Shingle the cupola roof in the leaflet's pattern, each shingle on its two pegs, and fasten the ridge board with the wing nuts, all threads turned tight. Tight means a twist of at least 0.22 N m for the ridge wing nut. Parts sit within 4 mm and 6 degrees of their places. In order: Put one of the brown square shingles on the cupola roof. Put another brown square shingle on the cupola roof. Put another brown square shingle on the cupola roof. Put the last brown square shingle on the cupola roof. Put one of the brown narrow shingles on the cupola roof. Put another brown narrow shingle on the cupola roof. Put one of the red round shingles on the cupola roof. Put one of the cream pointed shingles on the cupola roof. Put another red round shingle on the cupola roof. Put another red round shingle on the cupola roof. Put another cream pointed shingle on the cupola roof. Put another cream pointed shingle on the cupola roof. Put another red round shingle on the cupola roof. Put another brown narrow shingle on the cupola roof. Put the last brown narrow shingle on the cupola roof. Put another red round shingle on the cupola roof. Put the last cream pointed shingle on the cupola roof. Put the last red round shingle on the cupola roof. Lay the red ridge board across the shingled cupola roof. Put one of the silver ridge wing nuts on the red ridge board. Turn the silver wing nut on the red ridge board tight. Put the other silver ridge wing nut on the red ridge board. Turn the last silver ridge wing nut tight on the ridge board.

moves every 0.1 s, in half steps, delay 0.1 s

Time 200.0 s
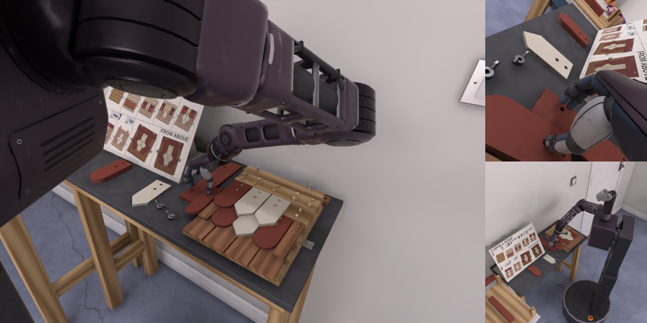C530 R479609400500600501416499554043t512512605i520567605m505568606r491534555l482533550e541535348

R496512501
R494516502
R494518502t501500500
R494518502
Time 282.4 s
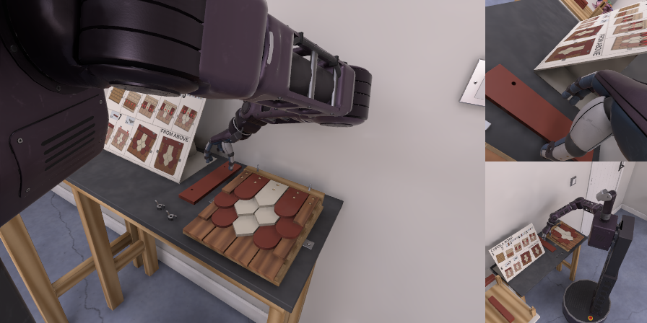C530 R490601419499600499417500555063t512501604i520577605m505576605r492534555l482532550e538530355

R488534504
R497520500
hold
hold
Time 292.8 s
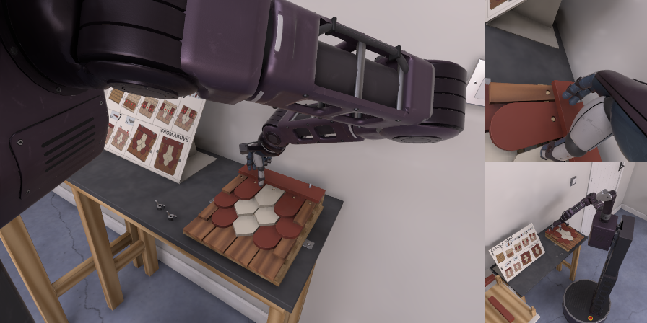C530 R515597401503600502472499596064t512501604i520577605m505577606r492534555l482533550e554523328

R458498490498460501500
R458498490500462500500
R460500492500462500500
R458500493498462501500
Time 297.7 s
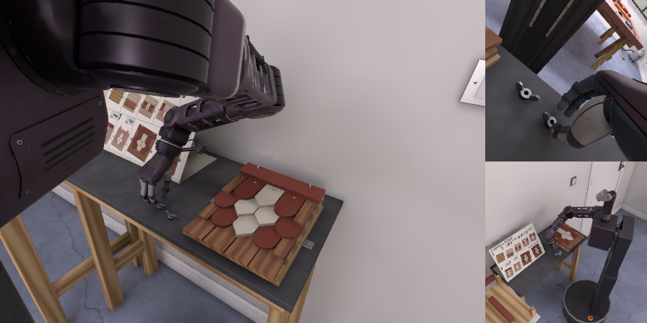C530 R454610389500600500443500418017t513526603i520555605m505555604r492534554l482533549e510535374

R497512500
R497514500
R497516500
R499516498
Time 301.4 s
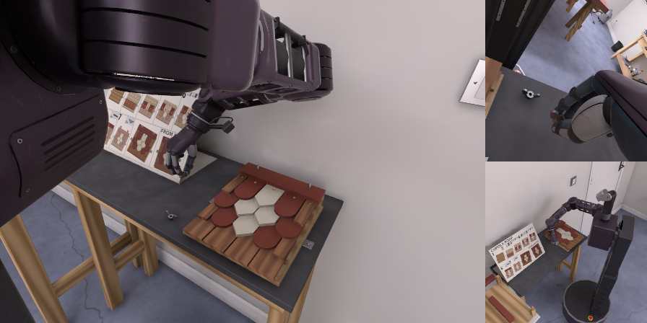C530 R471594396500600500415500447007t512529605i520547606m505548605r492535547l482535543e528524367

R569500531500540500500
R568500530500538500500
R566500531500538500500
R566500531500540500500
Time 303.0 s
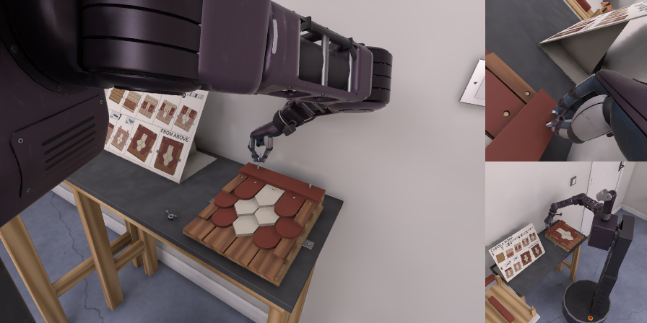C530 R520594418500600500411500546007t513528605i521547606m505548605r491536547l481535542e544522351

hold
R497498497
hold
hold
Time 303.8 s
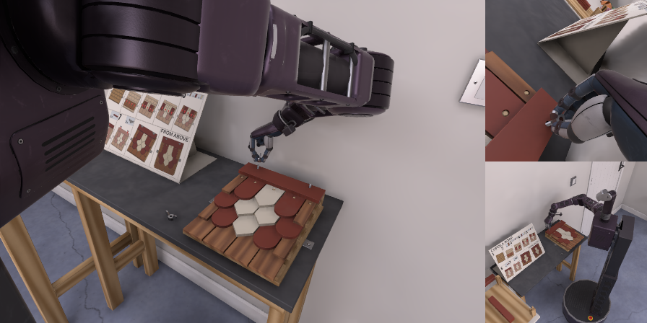C530 R520594419500600500411500547007t513528605i521547606m505548605r491536547l481535542e544523350

hold
hold
R497502500498514501500
R496504501498528501500
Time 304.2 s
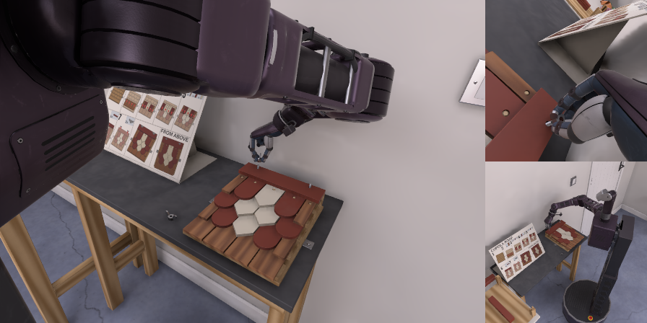C530 R520594419500600500412500547007t513528605i521547606m505548605r491536547l481535542e544525349

R494504499500534503500
R497502500501532502500
R497504500500522500500
R497504500
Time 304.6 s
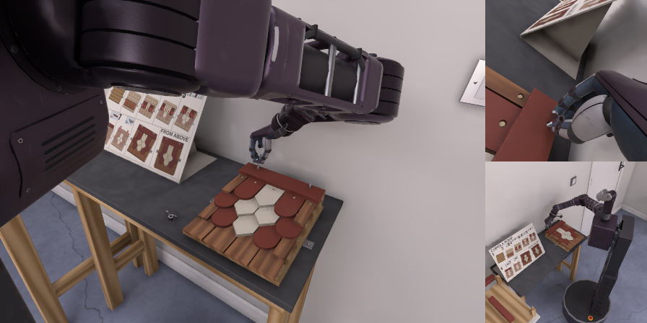C530 R519595419499600500425499566007t513528605i521547606m505548605r491536547l481535542e546525346

R497506500
R499506498
R499510498
R497512497
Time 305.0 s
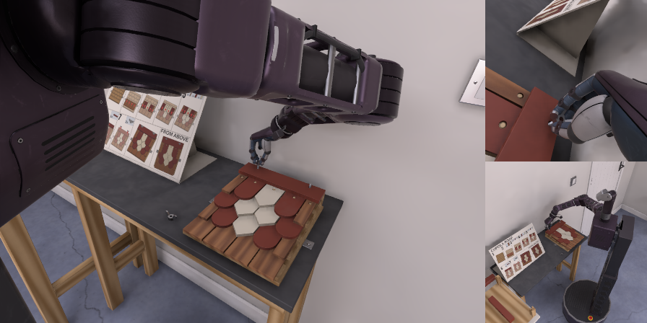C530 R519597419499600500426499567007t513528605i521547606m505548605r491536547l481535542e546525346

R496512498
R497508500
R497506500
R497502500
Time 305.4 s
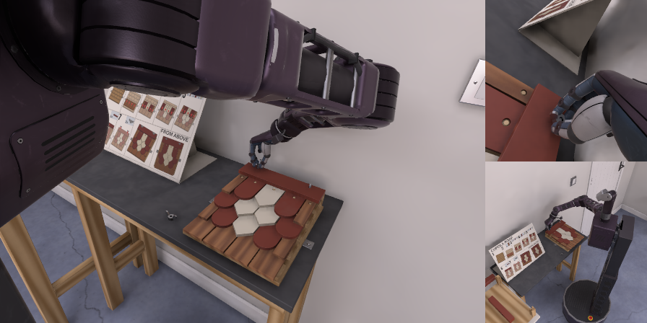C530 R519599419499600499426499567007t513528605i521547606m505548605r491536547l481535542e545527346

Rt502515495i498492497
Rt502517494i497491496m500495497
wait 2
R497500500500510500500i498491497m500494498
R497500500500522500500
R497500500500532500500
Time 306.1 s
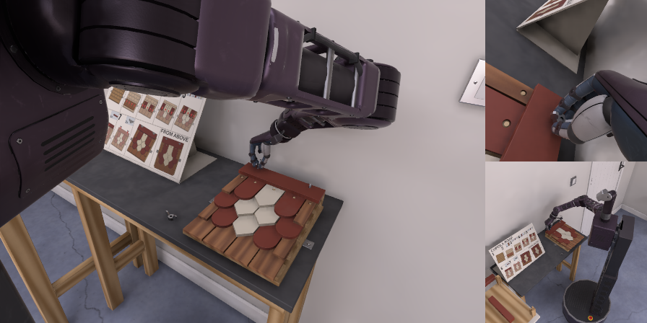C530 R519599419499600500429499570007t512528605i519547606m505548605r491536547l481535542e546527346

R498502501500538500500
R498502501500540500500
R500502500500542500500
R500502500500542500500
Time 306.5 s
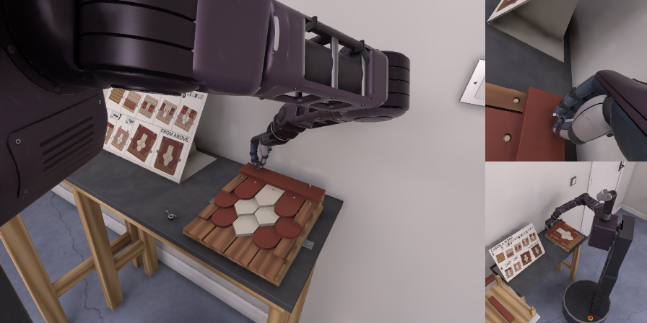C530 R519599419499600500450499587006t511528604i519546606m505548605r491536547l481535542e548523344

R500502500500538500500e503486503
R498502501500524500500
Rt505517494m500493497
hold
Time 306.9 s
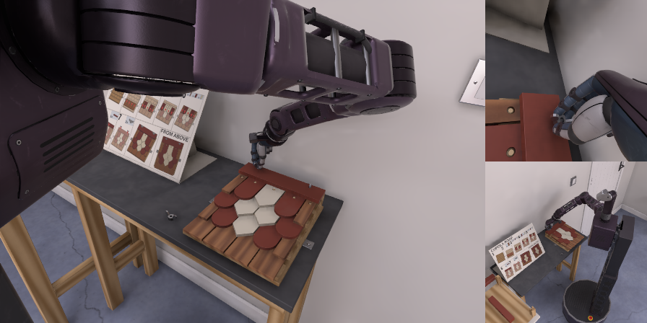C530 R519599419499600500470499595006t510528605i519546606m505548605r491536547l481535542e548520345

hold
Rt503509498i499496499m500497499
Rt499500500i500499500m499500500
Rt500498500i500502500m500502500
Rt500496500i500504500m500504500
Rt501491499i501514499m500511500r500500501l500500501
Rt502482499i500521499m500518500r500498505l501498503
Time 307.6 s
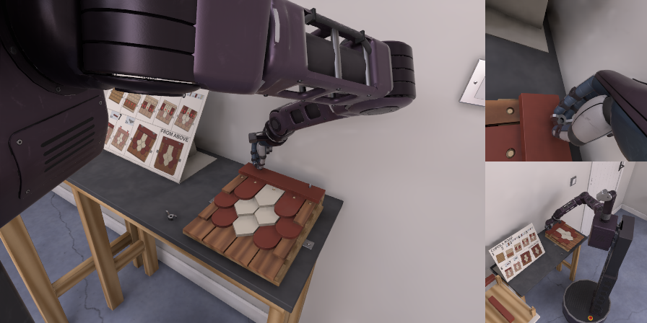C530 R519600419499600500470499595011t510525605i519548606m505550605r491536547l481535542e548520345

Rt502487500r500499504l500499503
Rt501493500i500509500r501498504l501498505
Rt501499500r500499504l500500503
Rr500500504
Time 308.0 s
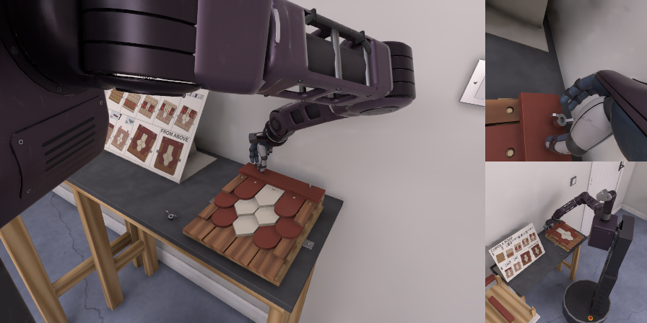C530 R519600419499600500470499595045t512510605i520568605m505567605r491534551l482534546e548520345

Rl500500501
Rr500500502l500500501
hold
R497498500l500500501
R497498503
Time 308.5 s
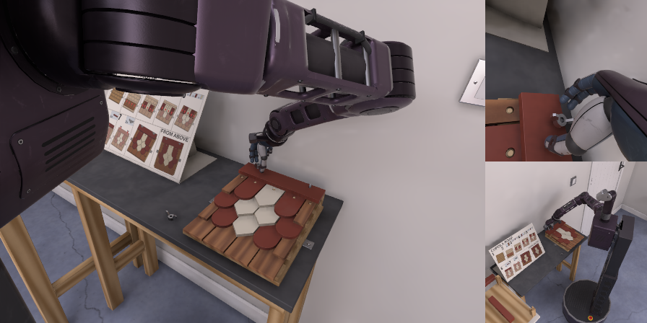C530 R519600419499600500470499595045t513511604i520568605m505568605r491533555l482534549e548520345

R497496505
R497496505
R495498504
R495498504
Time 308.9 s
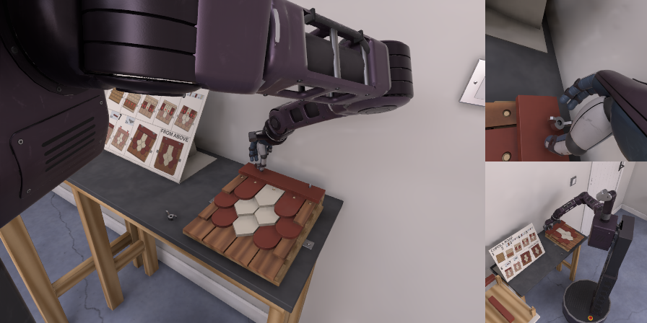C530 R519599420499600500470499595045t513511604i520568605m505568605r491533556l481533549e548520346

R494498505499500498500
R492498506
R488498504
R487496503
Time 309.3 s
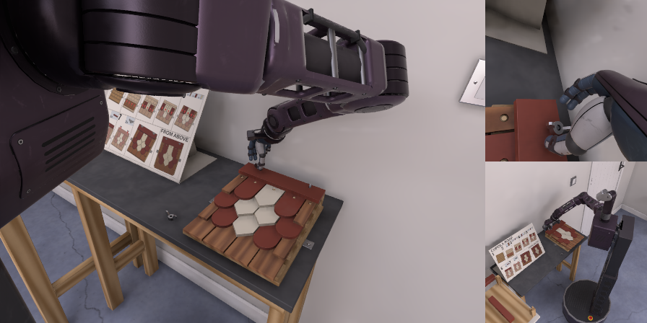C530 R518599421499600500470500595045t513511604i520568605m505568605r491533556l481533549e547520347

R483498501
R481498505502500499500
R481500508
R483498511
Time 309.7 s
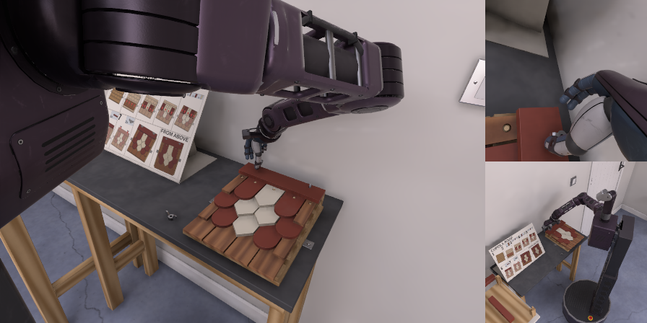C530 R515599422500600500470500595047t512509604i520568605m505568605r491533556l481533549e546521348

R487498513t502503500
R491498518t502505500
R495498519t503506500
R499498518t503507500
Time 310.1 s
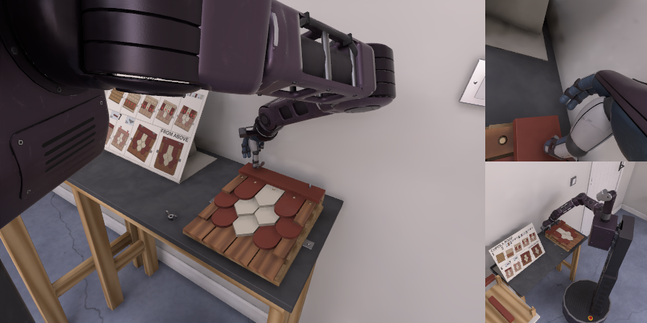C530 R514599425500600500470500595049t511506604i520568605m505568605r491533556l481533549e545521350

R504498517t502508500
R508498517t500509500
R511498514t499510500
R516498510t498508500
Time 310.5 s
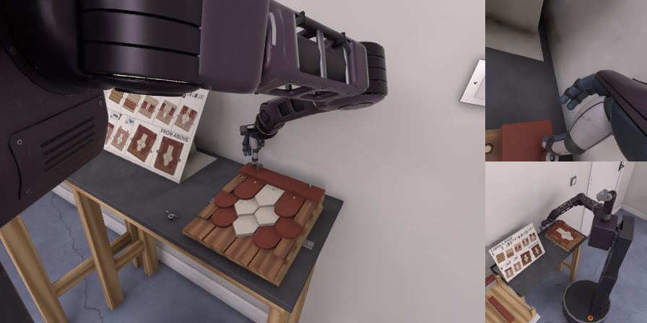C530 R515599428500600500470500595045t516510605i520568605m505568605r491533556l481533549e543521353

R517500505t497506500
R517500499t496503500
R519500495t495501500
R518500491t494499499
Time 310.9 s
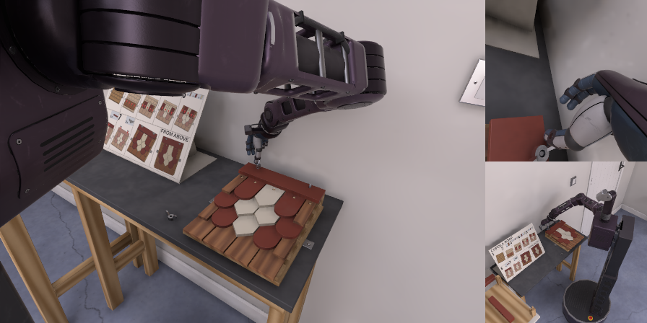C530 R518599429500600500470500595039t517516605i520568605m505568605r491533556l481533549e543521353

R517500486t493498499
R512500483t493496499
R509500480t494493500e510490490
R504500479t495492500e510492487
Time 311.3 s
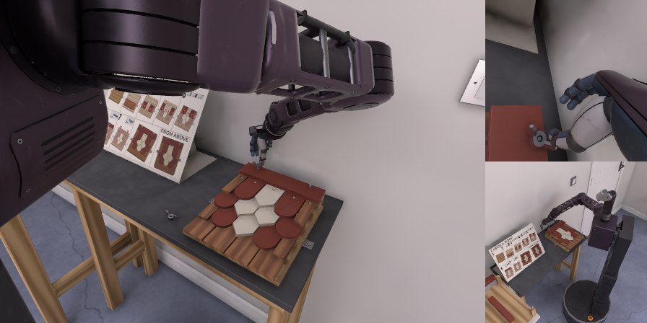C530 R520599427500600500470500595037t512519604i520568605m505568605r491533556l481533549e544521351

R498500478t497491500e508496491
R492500478t499491500
R489500480t502491501
R483500485t504493501
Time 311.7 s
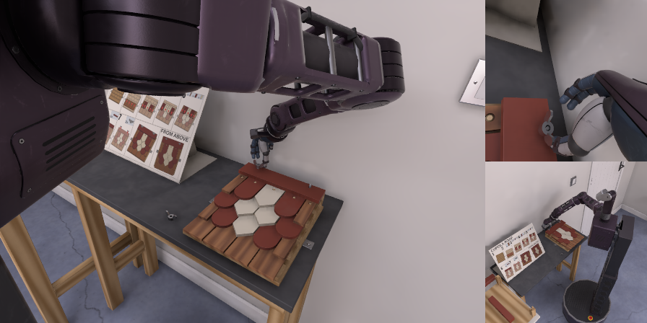C530 R520599423500600500470500595044t507512604i520568605m505568605r491533556l481533549e546519348

R481498490t505495501
R479498496t506498501
R479498499t506500500
R478500502t506502500
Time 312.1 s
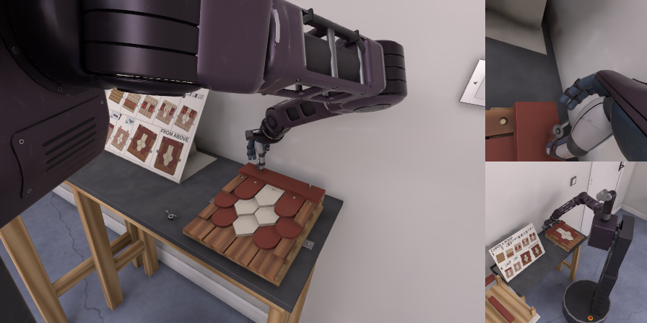C530 R517599422500600500470500595050t509506605i520568605m505568605r491533556l481533549e547520347

R481500505t506504500
R483498511t506505500
R487496516t505506500
R493498516t503507500
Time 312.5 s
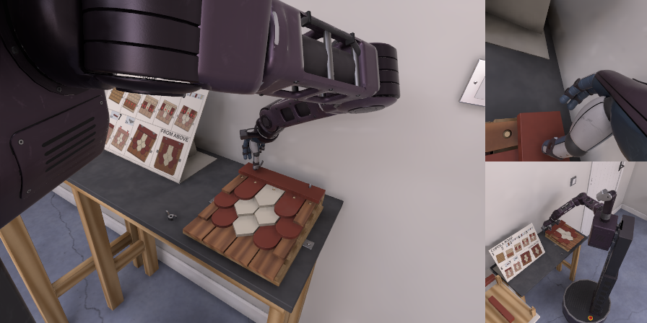C530 R514599423500600500470500595050t514506604i520568605m505568605r491533556l481533549e545521349

R497498518t501508500
R501498517t500508500
R504498517t499508500
R507498515t498508500
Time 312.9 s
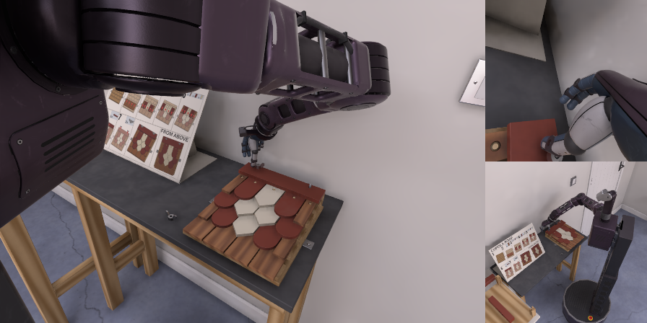C530 R514599427500600500470500595047t516508605i520568605m505568605r491533556l481533549e543521352

R512498511t497508500
R515500506
R517500505t496505499
R517500499t495503499
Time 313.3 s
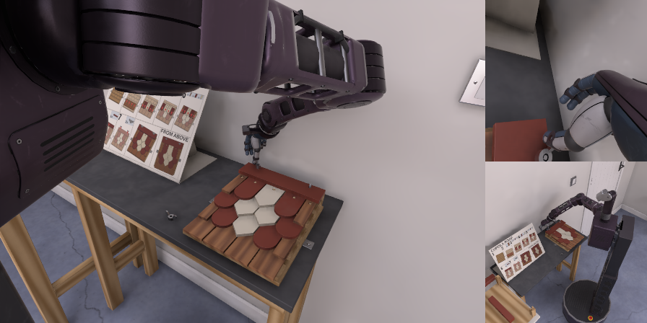C530 R516599429499600500470500595041t517515605i520568605m505568605r491533556l481533549e543521353

R518500493t494501499
R517502489t494498500
R514502486t494496500
R512502483t494494500
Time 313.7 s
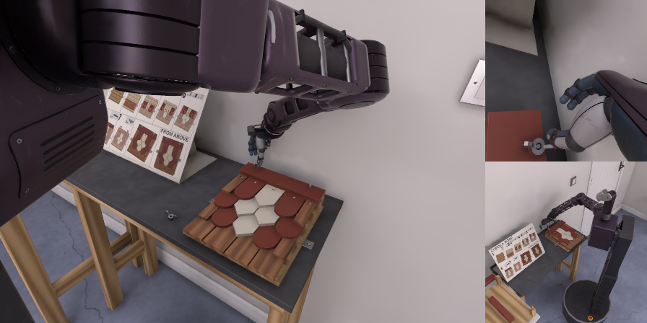C530 R519599429500600500470500595038t514518604i520568605m505568605r491533556l481533549e543521352

R506502479t495493500
R502502477t496492500
R498502476t498492500
R494502477t499492500e508492491
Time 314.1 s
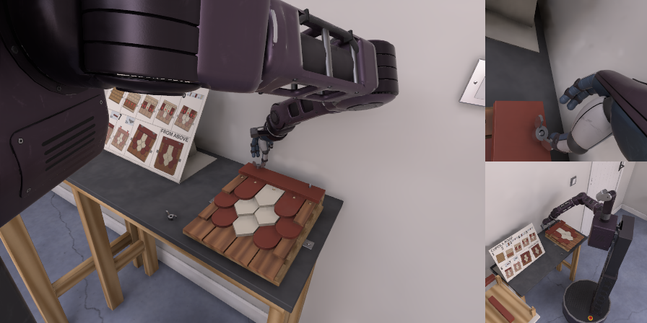C530 R521599426500600500470499595040t509515604i520568605m505568605r491533556l481533549e545520350

R488500479t501492500e507494492
R483498485t503494501
R481500490t504496501
R479500494t505498501
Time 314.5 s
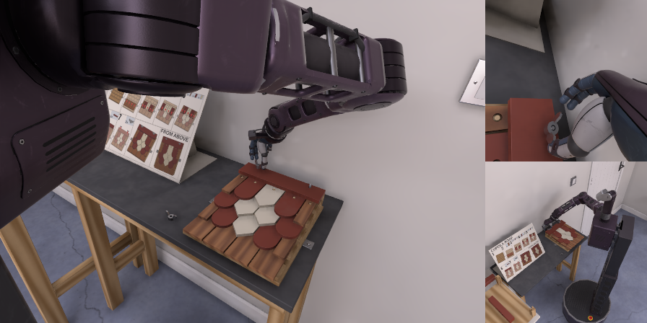C530 R519599422500600500470500595048t508508604i520568605m505568605r491533556l481533549e547520348

R480498498t506500500
R478498502t506501500
R481500505t506503500
R484500505t506504500
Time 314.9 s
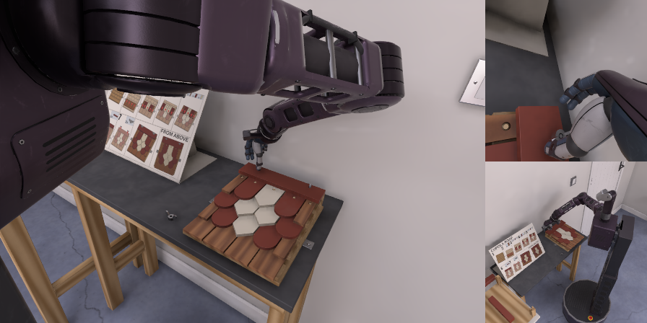C530 R516600422500600500470500595049t510506604i520568605m505568605r491533556l481533549e546521348

R490498503t506505500
Rt505506500
Rt503507500
Rt501507500
